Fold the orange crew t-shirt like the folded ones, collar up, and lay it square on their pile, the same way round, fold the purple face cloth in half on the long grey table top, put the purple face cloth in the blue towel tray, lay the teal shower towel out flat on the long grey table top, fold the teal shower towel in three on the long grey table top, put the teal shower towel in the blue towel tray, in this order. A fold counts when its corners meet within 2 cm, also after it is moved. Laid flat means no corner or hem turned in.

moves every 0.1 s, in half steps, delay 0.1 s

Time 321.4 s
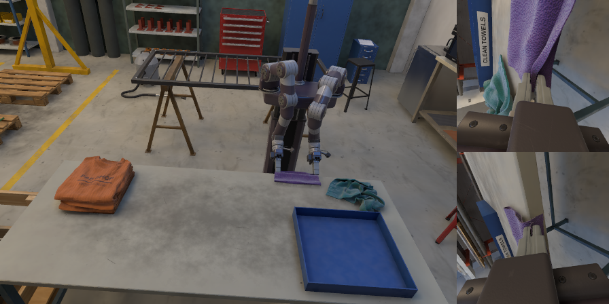C536 R587782595496551414502586551002e594685637 L644782591497550413502587550008e631691618

hold
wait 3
L502500502
L501504504500500500520
L501508506
L501510508500500500540
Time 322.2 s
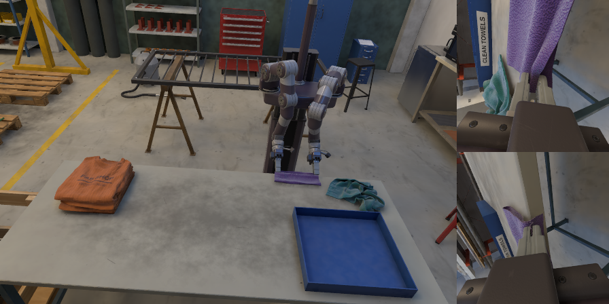C536 R587782595496551414502586551002e594685637 L644783591497550413502587550028e631692618

L499510506500500500529
L500508502500500500524
L500508502
L500508502500500500507
L500506500
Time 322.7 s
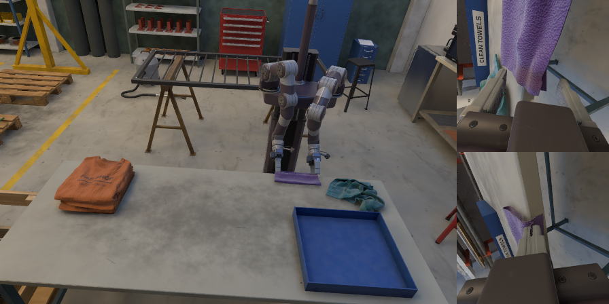C536 R587782595496551414502586551002e594685637 L644786592497550413502587550085e631694619

L500504498
hold
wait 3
L500498500
L500498496
L499498488
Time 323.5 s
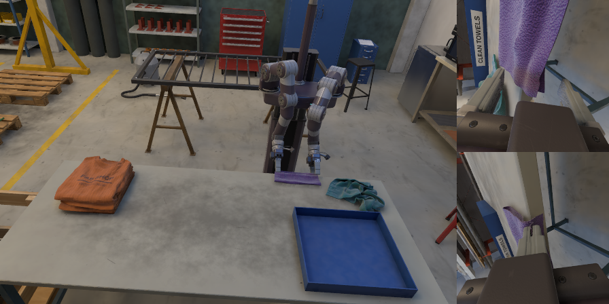C536 R587782595496551414502586551002e594685637 L644787591497550413502587550085e632695619

L500496482500500500494
L500492480
L500488484500500500489
L500484498
L501482512500500500485
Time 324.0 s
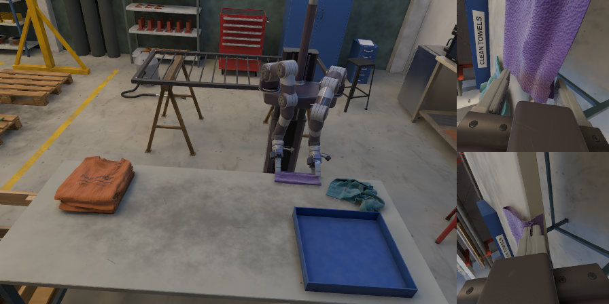C536 R587782595496551414502586551002e594685637 L644785587497550413502587550068e634692617

L500480520
L499482522500500500487
L500482518
L500484514498500500493
L501488508
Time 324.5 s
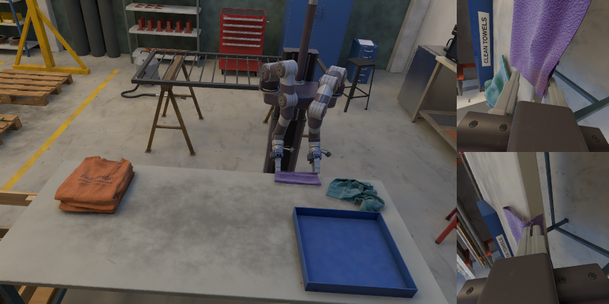C536 R587782595496551414502586551002e594685637 L644780591497550414502586550033e630689618

L501492504
hold
L500498502
hold
hold
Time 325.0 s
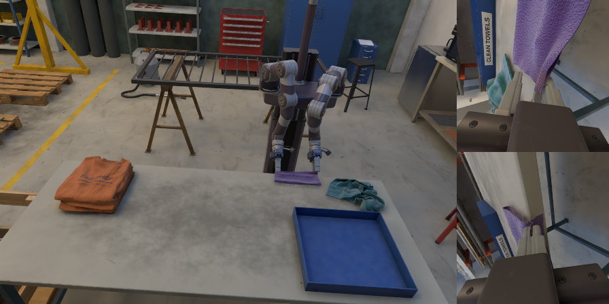C536 R587782595496551414502586551002e594685637 L644779592497550413502587550033e630688618

L501502504500500500492
L501506506500500500484
L499506508
L499506508500500500494
L501506508
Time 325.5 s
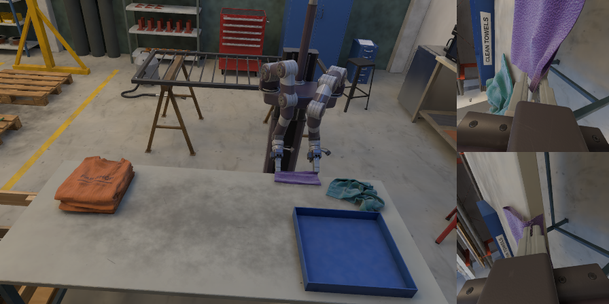C536 R587782595496551414502586551002e594685637 L644780593497550413502587550017e630690619

L501506506500500500494
L501506506500500500494
L501506506
hold
L500500502
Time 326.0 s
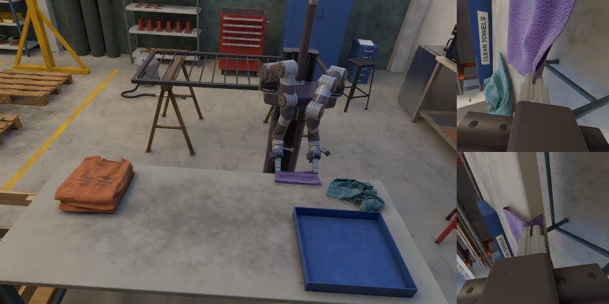C536 R587782595496551414502586551002e594685637 L644782595497550413502587550003e629692621

hold
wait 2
R502500498498500500510
R502504500498500500527
R501508506
R501510508500500500528
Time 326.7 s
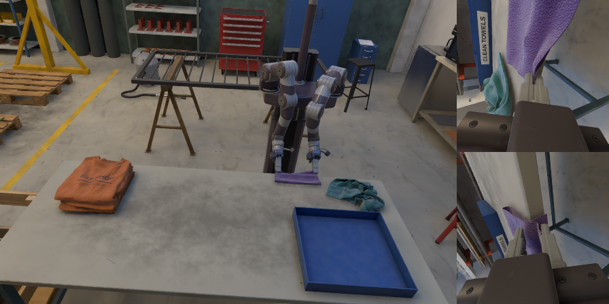C536 R588783595496550414502586550029e594686638 L644782595497550413502587550003e629692621

R501510508
R500508504500500500522
R500508502
R500508500500500500507
R500506500
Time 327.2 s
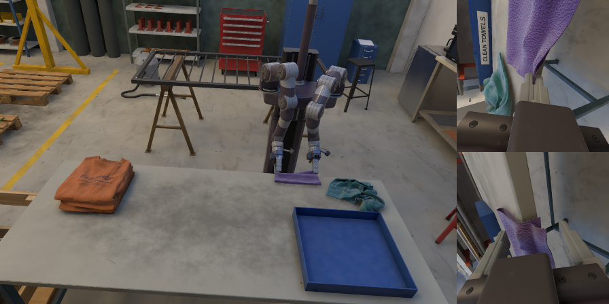C536 R588786596496550414502586550086e594689638 L644782595497550413502587550003e629692621

R500502500
hold
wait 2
R500500500
R499498494
R499498488
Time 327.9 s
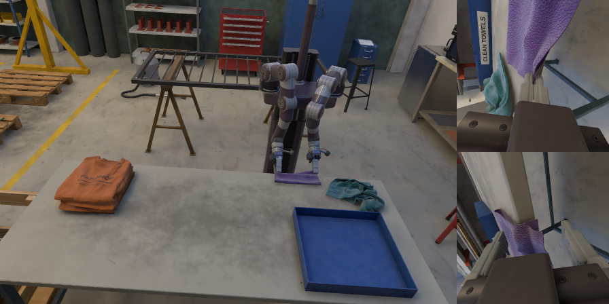C536 R587787595496550414502586550086e593689638 L644782595497550413502587550003e629692621

R498498484500500500497
R498494480
R499488478498500500494
R500482486
R500476496500500500487
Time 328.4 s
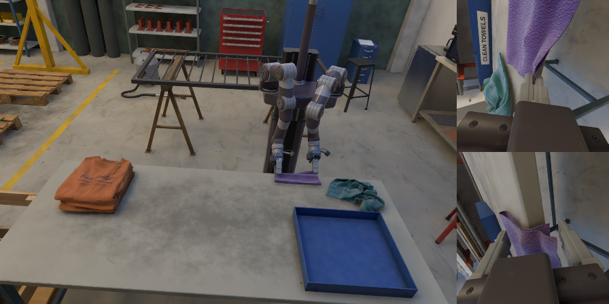C536 R587785590497550413502587550077e592687635 L644782595497550413502587550003e629692621

R501478508
R500482518500500500484
R501484526
R501486526500500500486
R502486514
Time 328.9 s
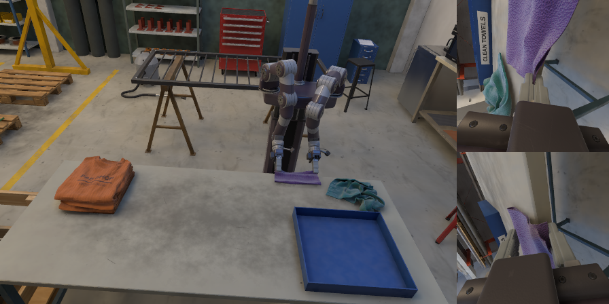C536 R587781594497550414502586550035e593683636 L644782595497550413502587550003e629692621

R500488504
R500492496
R500498496
hold
hold
